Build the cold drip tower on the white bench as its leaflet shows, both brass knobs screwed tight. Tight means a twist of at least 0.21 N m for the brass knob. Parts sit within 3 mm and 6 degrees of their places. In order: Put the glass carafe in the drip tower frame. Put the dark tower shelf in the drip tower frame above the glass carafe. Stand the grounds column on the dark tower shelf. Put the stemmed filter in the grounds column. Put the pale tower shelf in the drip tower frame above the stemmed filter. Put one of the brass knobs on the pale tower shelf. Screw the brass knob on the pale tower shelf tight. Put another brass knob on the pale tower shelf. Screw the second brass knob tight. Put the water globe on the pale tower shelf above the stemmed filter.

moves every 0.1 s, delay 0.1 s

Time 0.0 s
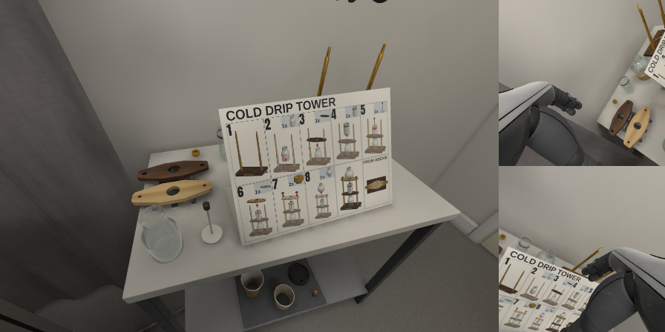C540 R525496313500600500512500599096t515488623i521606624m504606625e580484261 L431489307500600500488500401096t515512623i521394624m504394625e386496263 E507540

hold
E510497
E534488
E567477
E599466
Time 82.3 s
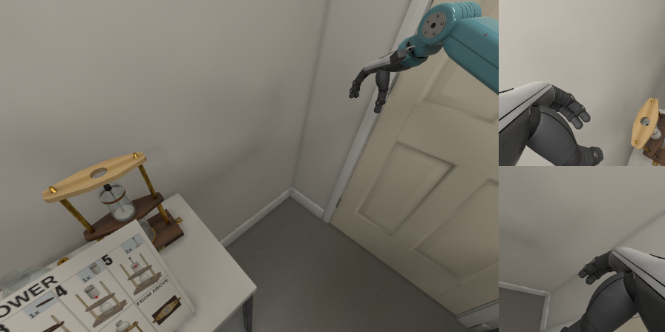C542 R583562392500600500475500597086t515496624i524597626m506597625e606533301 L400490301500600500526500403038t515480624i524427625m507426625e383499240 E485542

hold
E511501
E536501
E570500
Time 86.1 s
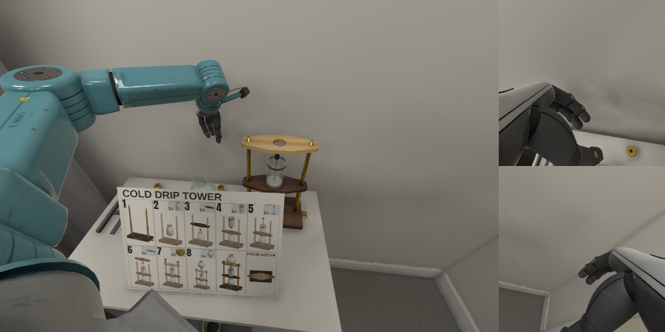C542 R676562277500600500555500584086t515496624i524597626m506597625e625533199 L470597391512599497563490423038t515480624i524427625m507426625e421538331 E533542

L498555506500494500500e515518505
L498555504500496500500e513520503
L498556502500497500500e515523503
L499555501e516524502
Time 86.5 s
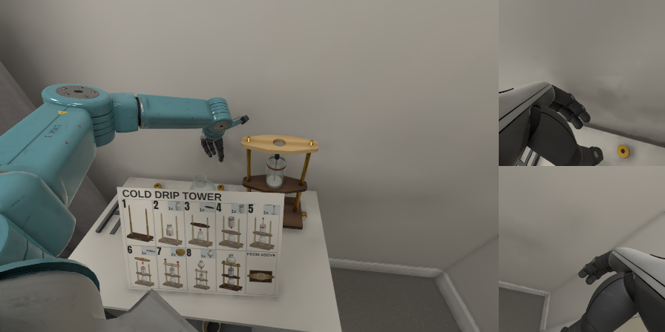C542 R676562277500600500555500584086t515496624i524597626m506597625e625533199 L469617393512599497569490428038t515480624i524427625m507426625e426544333 E533542

L500552501e517524501
L500546500
L500536500
L500525500
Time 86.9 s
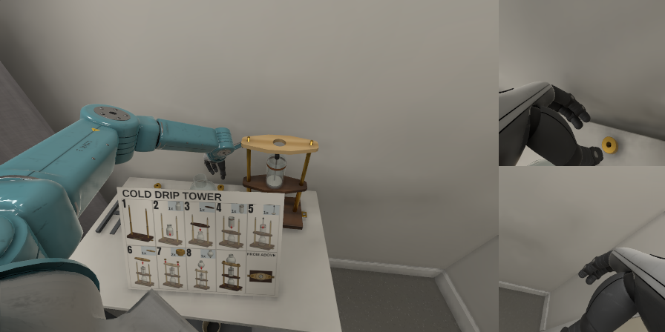C542 R676562277500600500555500584086t515496624i524597626m506597625e625533199 L469639393512599497570490429038t515480624i524427625m507426625e433554333 E533542

L500513500
hold
L500500500
hold
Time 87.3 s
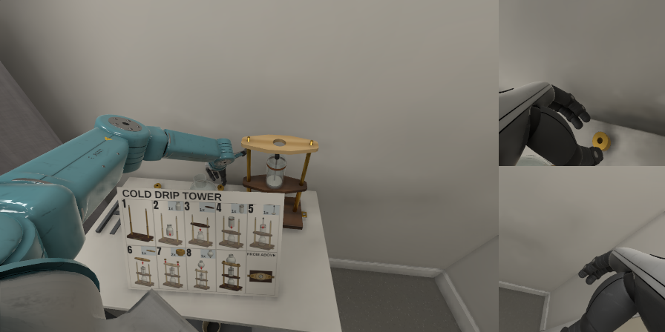C542 R676562277500600500555500584086t515496624i524597626m506597625e625533199 L469646393512599497570490429038t515480624i524427625m507426625e436558333 E533542

hold
L500512500
L500523500t500497500i500503500m500503500
L501526500t500491500i500508500m500509500
L501521500t500498500i500501500m500501500
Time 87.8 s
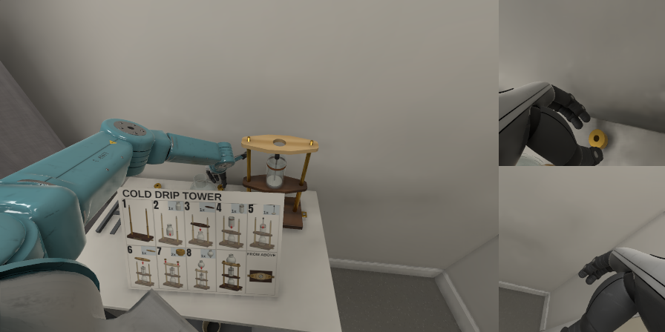C542 R676562277500600500555500584086t515496624i524597626m506597625e625533199 L469652393512599497570490429036t515478624i524428625m507428625e439563332 E533542

L500513500t500493499i500503500m499503499
Lt500497500i500504500m500504500
Lt500496500m500505500
Lt500503500i500505500m500504500
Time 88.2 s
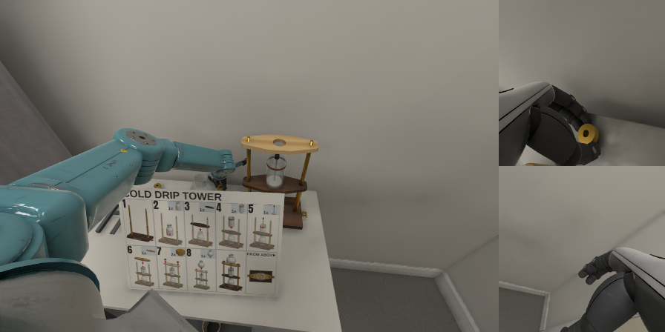C542 R676562277500600500555500584086t515496624i524597626m506597625e625533199 L469657393512599497570490429024t515472624i524433626m507433625e441565332 E533542

Lt500497499i500502499m500501499
Lt501490498i499503499m500502499
Lt501483496i499504498m500504498
Lt501485496i499506498
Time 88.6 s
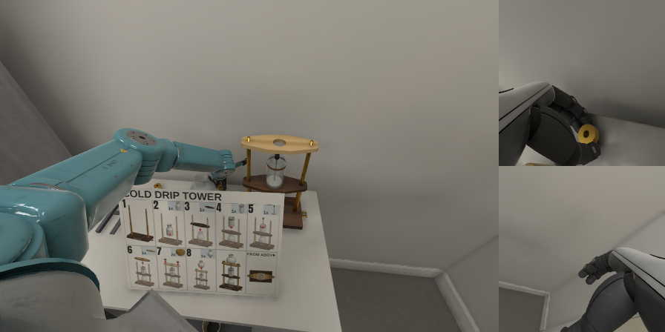C542 R676562277500600500555500584086t515496624i524597626m506597625e625533199 L469657393512599497570490429022t515472624i524434625m507435625e441565331 E533542

Li499508498m499506498
L500492500
L500478500e489483504
L500463501e483474505
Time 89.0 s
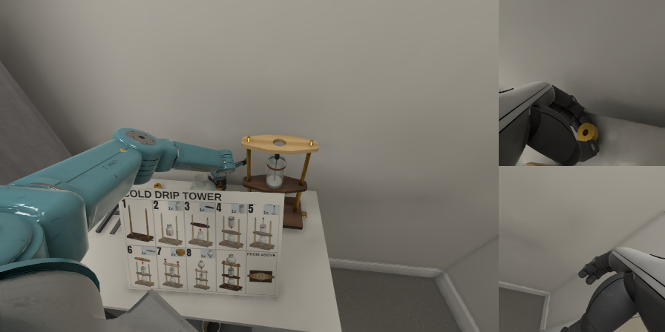C542 R676562277500600500555500584086t515496624i524597626m506597625e625533199 L469656393512599497570490429021t515470624i524434625m506434625e440564332 E533542

L500452500e479471504
L500446500e479471502
L500444500e480472500
L500444500e483474499
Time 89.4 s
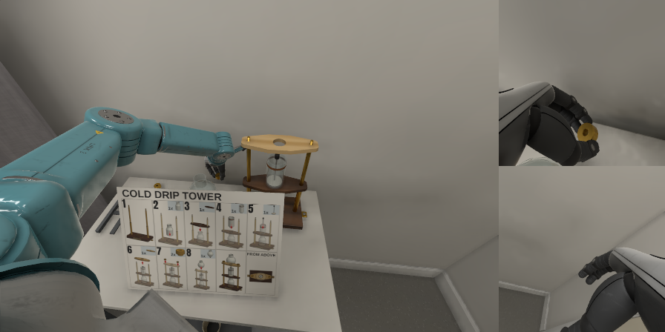C542 R676562277500600500555500584086t515496624i524597626m506597625e625533199 L469637393512599498570490429021t515470624i524434625m506435625e432553333 E533542

L500445500e486476499
L500445500e489477499
L500445500e490479498
L500445500e491480497
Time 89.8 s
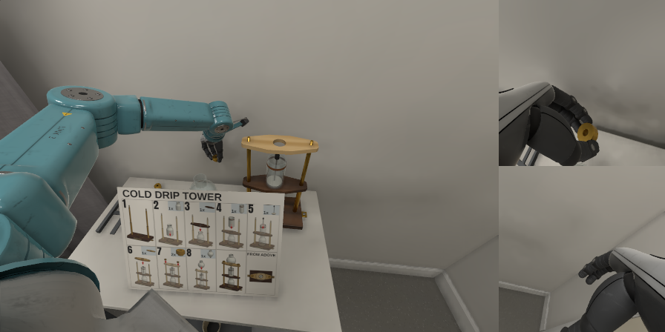C542 R676562277500600500555500584086t515496624i524597626m506597625e625533199 L469614393512599498570490429021t515470624i524434625m506435625e426543333 E533542

L501445500e495481498
L502446498499501500500e495480497
L505446495500503500500e498479498
L510449488500506500500
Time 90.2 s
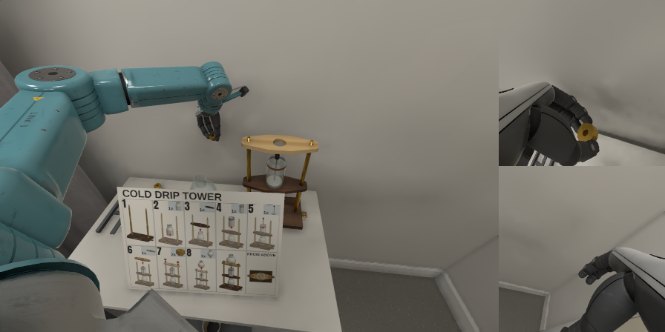C542 R676562277500600500555500584086t515496624i524597626m506597625e625533199 L470591393512599498569490428021t515470624i524434625m506435625e423534332 E533542

L515453480500510500500
L521463472499514500500
L526474467499517500500
L529486464500519500500
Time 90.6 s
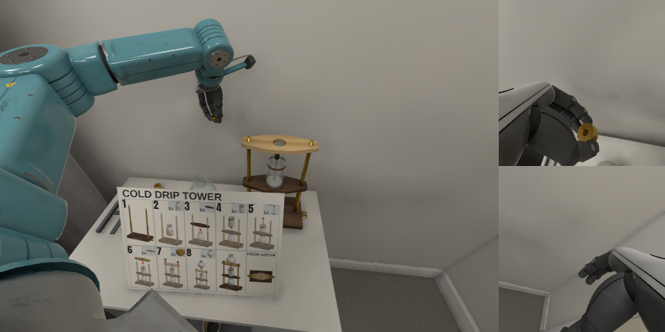C542 R676562277500600500555500584086t515496624i524597626m506597625e625533199 L476571385512599496559490420021t515470624i524434625m506435625e421528330 E533542

L530493464500519500500
L531497466499519500500e506495501
L533498470499519500500e509493502
L535498476499519500500e513495504
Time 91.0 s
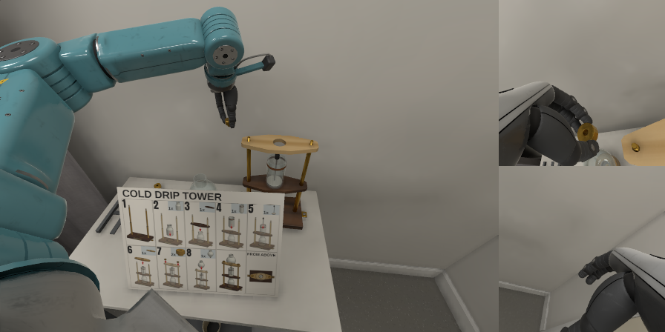C542 R676562277500600500555500584086t515496624i524597626m506597625e625533199 L488567370510599493535490407021t515470624i524434625m506435625e422526330 E533542

L537499481499519500500e517496505
L539499486500519499500e520495505
L541498491500519499500
L543497496500519500500
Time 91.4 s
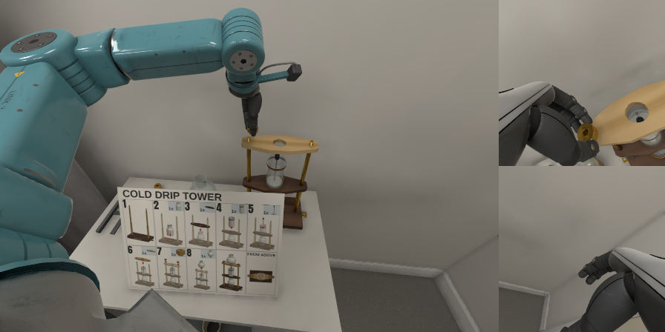C542 R676562277500600500555500584086t515496624i524597626m506597625e625533199 L503567362508599490507490401021t515470624i524434625m506435625e429524332 E533542

L545498500500519500500
L547498503500519499500
L548498505500519499500
L546500506500519499500
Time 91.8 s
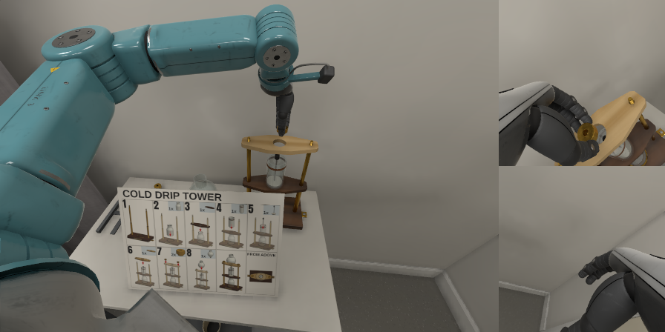C542 R676562277500600500555500584086t515496624i524597626m506597625e625533199 L525566361504599488476489403021t515470624i524434625m506435625e446523335 E533542

L542504506500517499500
L531510505500513499500
L518516503500507499500
L507514502e503503500
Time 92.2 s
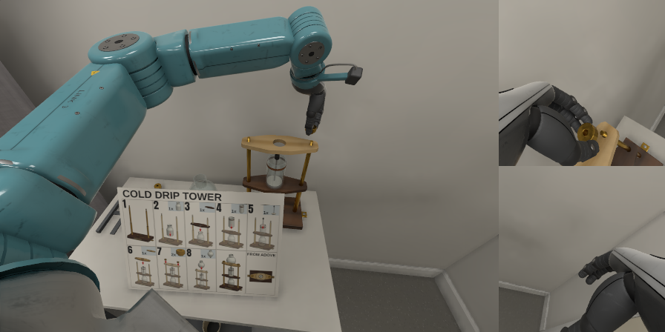C542 R676562277500600500555500584086t515496624i524597626m506597625e625533199 L539568363502599487457489410021t515470624i524434625m506435625e455525335 E533542

L501508501501500500500
L500501500501500500500
hold
hold
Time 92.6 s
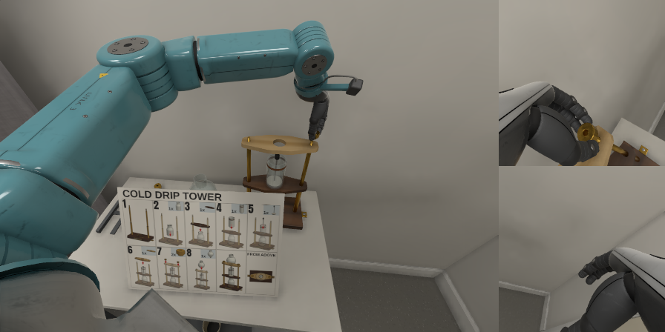C542 R676562277500600500555500584086t515496624i524597626m506597625e625533199 L541571363502599487455489411021t515470624i524434625m506435625e457526335 E533542

hold
hold
L499500500
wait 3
L500501500
L499502500499500501500
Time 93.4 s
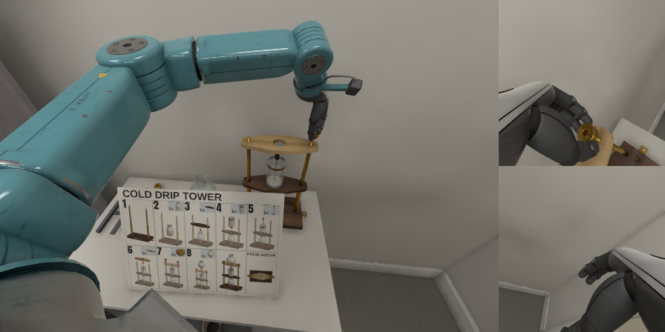C542 R676562277500600500555500584086t515496624i524597626m506597625e625533199 L541571363502599487455490411021t515470624i524434625m506435625e456526335 E533542

L499504500
L500505500500501501500
L500506500
L500505500
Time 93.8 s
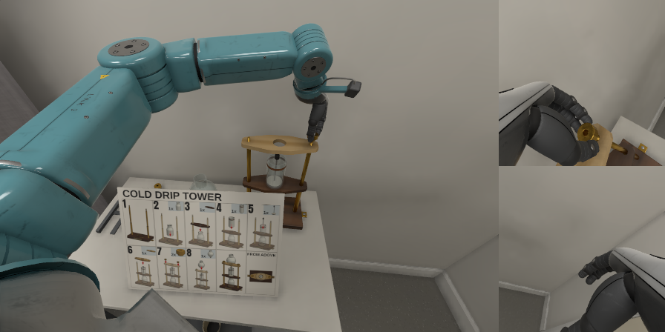C542 R676562277500600500555500584086t515496624i524597626m506597625e625533199 L541573363500599487454488412021t515470624i524434625m506435625e457527335 E533542

L500505500
L500506500
L500505500
Lt500488497i498509498m501506498
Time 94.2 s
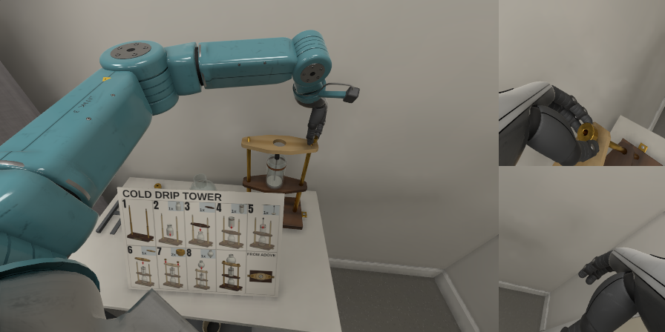C542 R676562277500600500555500584086t515496624i524597626m506597625e625533199 L541575363500599487454488412021t515470624i524434625m506435625e457528335 E533542

hold
L499500500
hold
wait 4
L499500500500508500500
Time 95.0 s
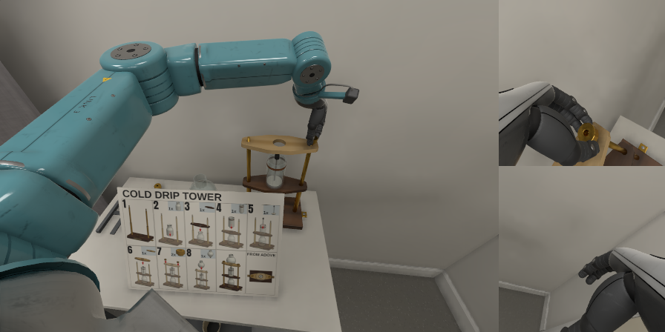C542 R676562277500600500555500584086t515496624i524597626m506597625e625533199 L541575364500599487454489412021t515470624i524434626m507435625e457528335 E533542

L499500500500516500500t501489497i499508498m500505499
L499500500499519501500t500490497m500504499
L500500500499520501500
L500501499500520500500t500491498i498507498
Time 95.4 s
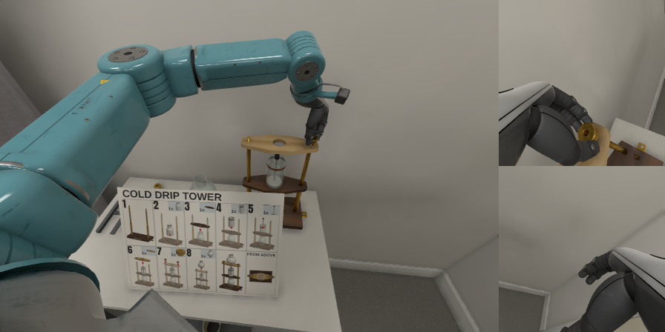C542 R676562277500600500555500584086t515496624i524597626m506597625e625533199 L541575364498599487440488421021t516470624i524434626m507435625e455529336 E533542

L499500499500520500500
L499500499500520500500
L500500499499520500500t500492498
L500501499499520500500t499492498
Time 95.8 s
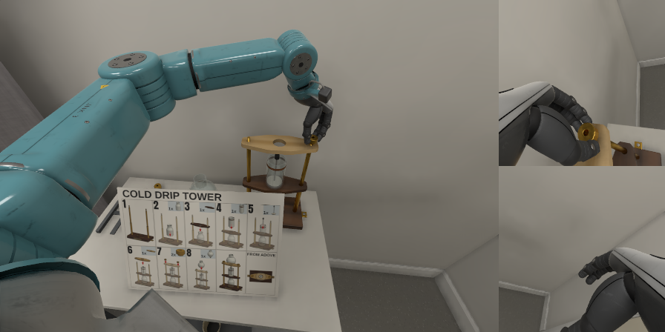C542 R676562277500600500555500584086t515496624i524597626m506597625e625533199 L541575364494599489420489441022t516470624i523434626m507434625e454532336 E533542

L499501499500520500500
L499500499500520500500
L499500499500520501500e506501499
L499500499500520501500
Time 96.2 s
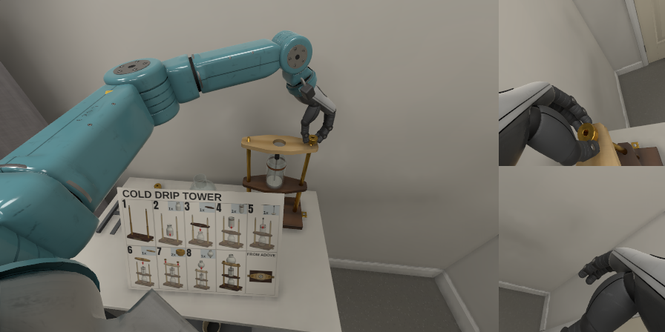C542 R676562277500600500555500584086t515496624i524597626m506597625e625533199 L541575364492599490407489466022t515470624i523434626m507434625e455534336 E533542

L499501499500519500500t500494499i500505499m500504499
L499501499501512498500t500498500i500502500m500501500
L498500498503505496500t500501500i500499500m500499500
L497500498505502493500t500501500i499498500
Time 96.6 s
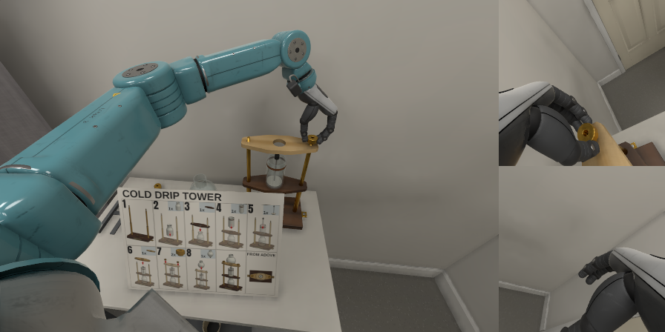C542 R676562277500600500555500584086t515496624i524597626m506597625e625533199 L541575364491599494401490489022t515471625i524434626m507434625e458535336 E533542

L498500498505501492500t500502500m500498500
L499500499503500494500t500503500i500498500m500498500
Lt500503500i500498500m500498500
L500500500m500498500
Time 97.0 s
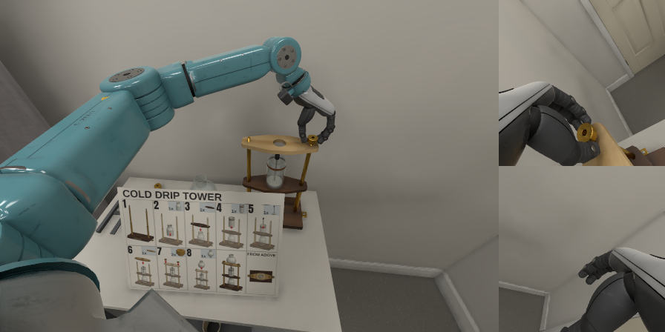C542 R676562277500600500555500584086t515496624i524597626m506597625e625533199 L541575363500600500400500490028t515473625i523431626m507431626e451537337 E533542

Lt500502500m500499500
Lm500500499
L500500500500490500500i501501500
L500500500500471501500m500501500
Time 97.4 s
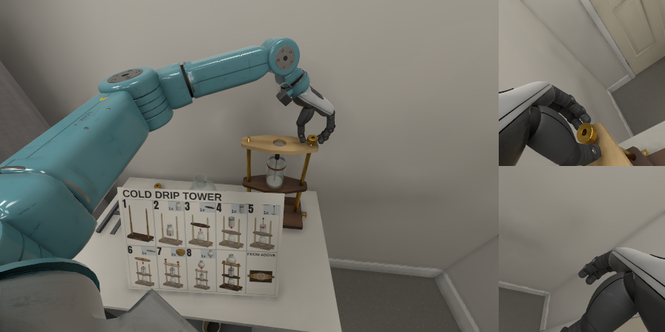C542 R676562277500600500555500584086t515496624i524597626m506597625e625533199 L541575363500600500401500485031t515475624i523429626m507430625e450537336 E533542

L500500499500457501500
L500499499500450500500e504493500
L501500500500447499500
L501500501501445499500
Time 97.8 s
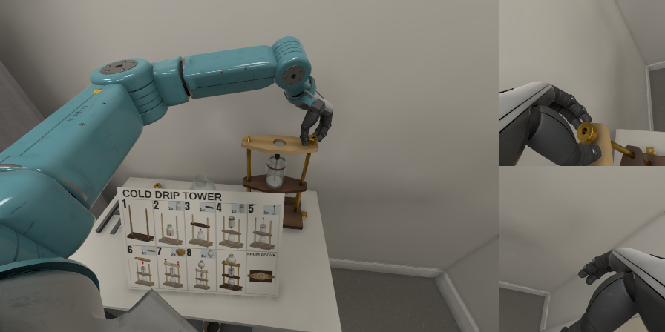C542 R676562277500600500555500584086t515496624i524597626m506597625e625533199 L540575363499600499425499433031t515476625i524430626m507430626e450534336 E533542

L500499501501443500500
L500499500500443500500e546486491
L501500500500443500500t500497500i500505500m500503500
L501499500500442501500t500495500i500506500m500506500
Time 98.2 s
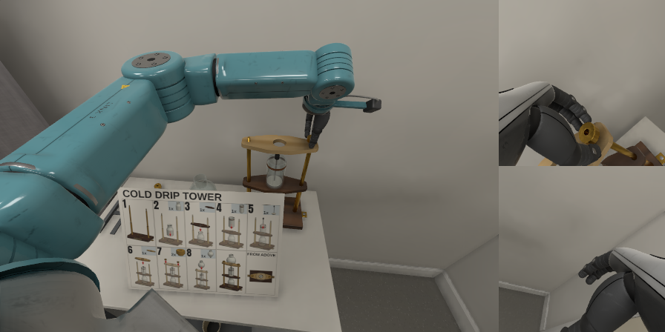C542 R676562277500600500555500584086t515496624i524597626m506597625e625533199 L541576364501600500497500400030t515475625i524430626m507430626e463531335 E533542

L500502499500450501500t500495500e549497482
L500501499500489501500t501496499i499502499m499501499e512488494
L499500500500530501500t502492497i499503498m499501498
L498499500500552500500
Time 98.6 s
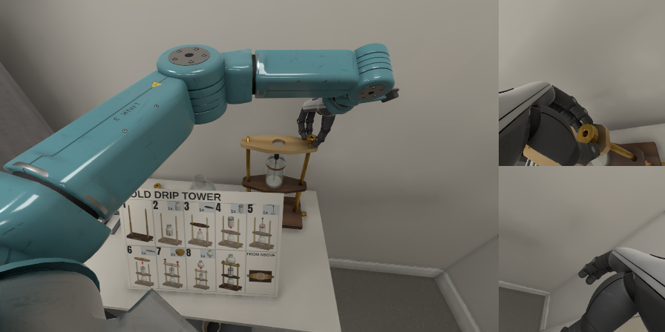C542 R676562277500600500555500584086t515496624i524597626m506597625e625533199 L540576364500600500536500407024t515473625i524435626m506435625e478528329 E533542

L499501500500557500500t500490498i500504499m500502499
L500500500499558500500t499489497i499507498m500503499
L500500500499557500500t499489497i499508498
L499500500499556499500t500489497i499509498m500505499
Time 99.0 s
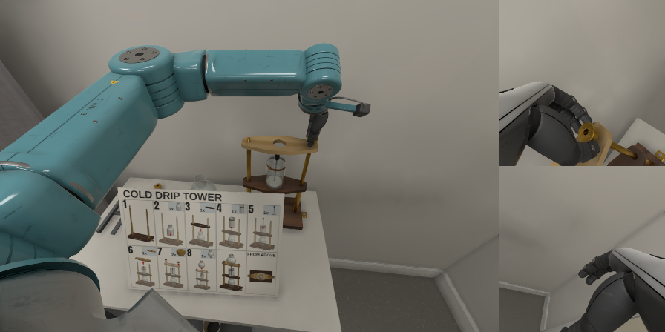C542 R676562277500600500555500584086t515496624i524597626m506597625e625533199 L541576364499600500457500410021t515470624i524434625m506436624e459529335 E533542

L500500499499554499500
L500500499499551499500i499510498
L500500499500550499500
L500500499500549500500t500495499i499506499m500503499
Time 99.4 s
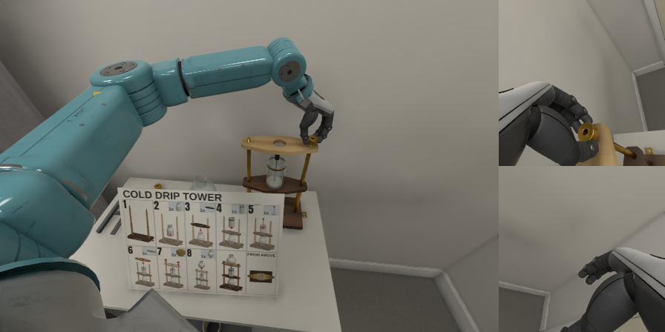C542 R676562277500600500555500584086t515496624i524597626m506597625e625533199 L541576364499600500404500472020t515470623i525434626m506435625e449536336 E533542

L499500499499550500500t500499500i499500500m500501500
L499500498499541499500t500501500i500499500m500499500
L499500498499507499500t501502500i500498500m500499500e502500500
L499500499500472500500t501502500i500498500m500498500
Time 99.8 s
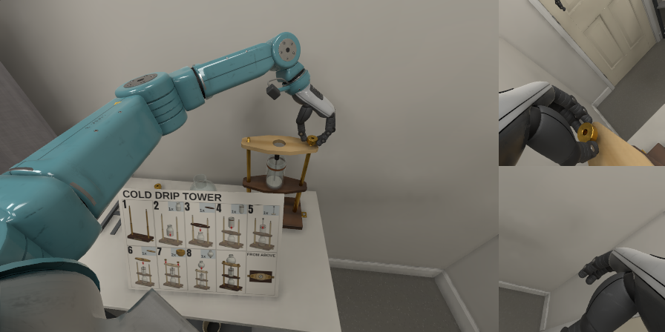C542 R676563277500600500555500584086t515496624i524597626m506597625e625533199 L541576364500600500402500521023t514471624i524432626m506434625e457539336 E533542

L499500499500455500500
L500500499500452499500t500501500m500500499e481484500
L501501500499451499500e495488500
L500500500500450499500i500500499
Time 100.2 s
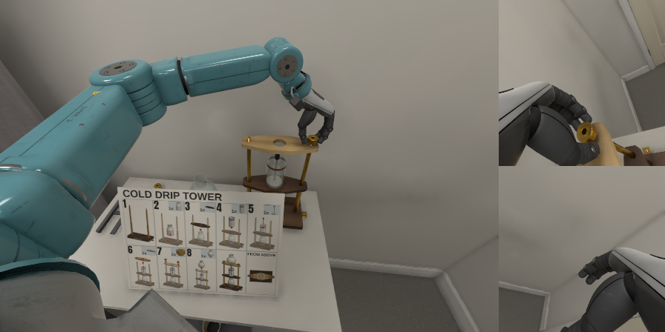C542 R676562277500600500555500584086t515496624i524597626m506597625e625533199 L540576363499600500408499460027t515473624i524430626m506431625e449534336 E533542

L500499500500448500500
L501499500500445500500
L501500500500443500500
L501500500500443500500t500501500e547493491
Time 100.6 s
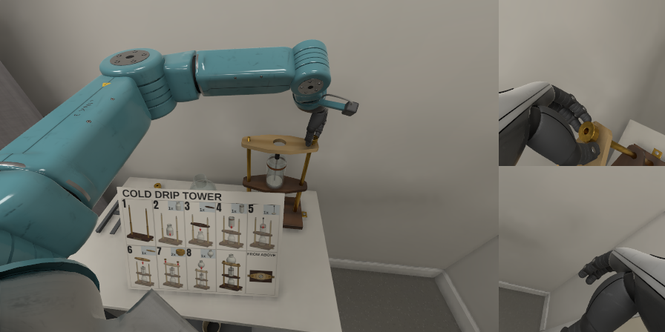C542 R676561277500600500555500584086t515496624i524597626m506597625e625533199 L540575363500600499461499408027t515473624i524430625m506432624e455530336 E533542

L501500500500443500500t500498501i499503500m501502501
L501500500501442500500t500502501i499505500m501503501e555497482
L500501499500456501500
L500500499500497501500t501498500i500499500m500499500
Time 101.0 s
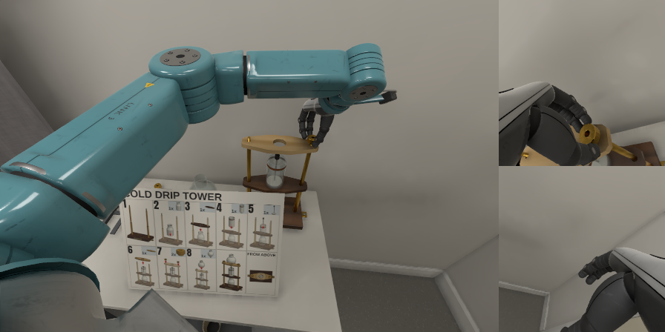C542 R676562277500600500555500584086t515496624i524597626m506597625e625533199 L541575364501600500540500408026t514475625i524434625m507434625e475529331 E533542

L500501500500536500500t501493499i500500499m500501500
L498500500500554500500t501487497i500504499m499504498
L499500500499557500500t501483496i499507499m499507498e448501513
L500501500499558500500t501485496
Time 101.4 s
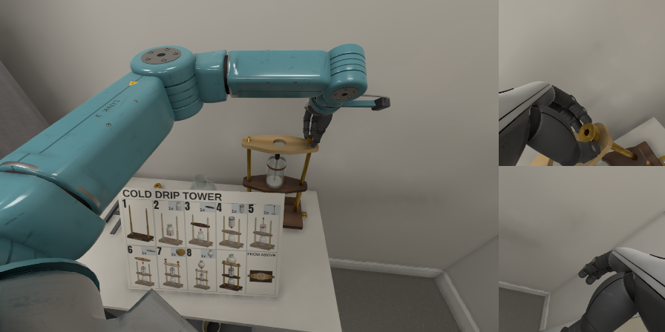C542 R676562277500600500555500584086t515496624i524597626m506597625e625533199 L541575363500600500493500400022t516471624i524433625m506436624e468529333 E533542

L500500500500557500500i499508498
L500500500500555500500
L500500500499553500500t500489497i499508498e480511502
L500500499499551499500t500490497
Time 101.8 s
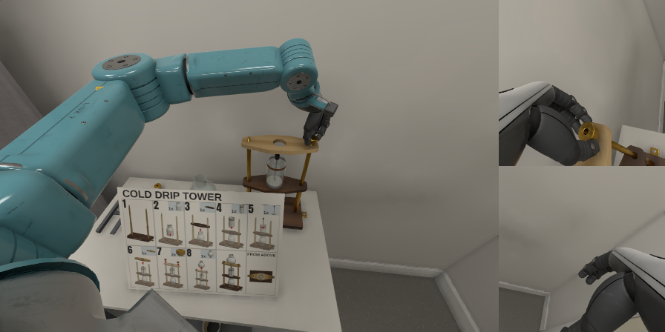C542 R676562277500600500555500584086t515496624i524597626m506597625e625533199 L541575363499600501423500436020t516470624i524433625m506436625e451532336 E533542

L500500499499549499500t500491497i499507498
L500500499499549500500t500496499i500504499m500502499
L500500499499550500500t501500500i501500500m500501500
L500500498499536499500t501501500i500499500m500499500
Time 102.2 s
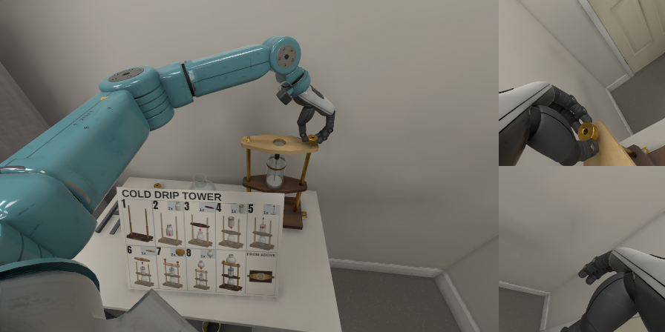C542 R676562277500600500555500584086t515496624i524597626m506597625e625533199 L540575364499600501400499501021t515470624i524433625m505435625e452537336 E533542

L500500498499499499500t500502500i500499500m500499500e498498500
L499500498499467500500t500502500i499498500m500498500e474490501
L499500498500453500500t500503500i500497500m500497500
L500501499500451500500
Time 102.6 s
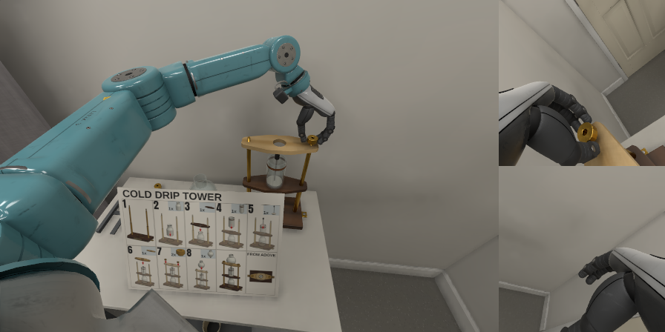C542 R676562277500600500555500584086t515496624i524597626m506597625e625533199 L540575364499600500400499491026t515472624i524430626m505432625e453537337 E533542

L501501500500451499500m500500499e497493500
L501500500500450499500i500501500
L501499500500447499500t500501500
L501499500500445499500m501500500
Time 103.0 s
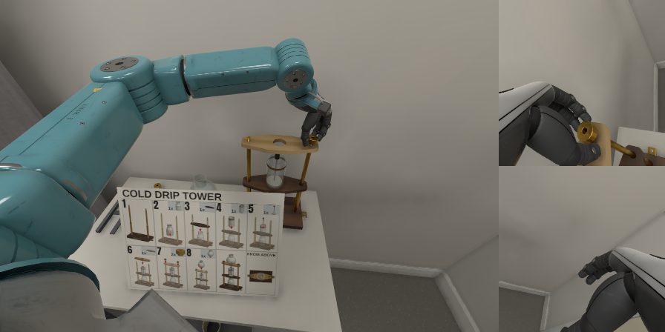C542 R676562277500600500555500584086t515496624i524597626m506597625e625533199 L540576363499600500431499428029t515474624i524429626m505431625e450533336 E533542

L501500500500443500500t500501500m501499501
L500500500500443501500t500501500e549490490
L500500500500443501500t500496500i500506500m500504500
L500499500501442500500m500505500e555496481
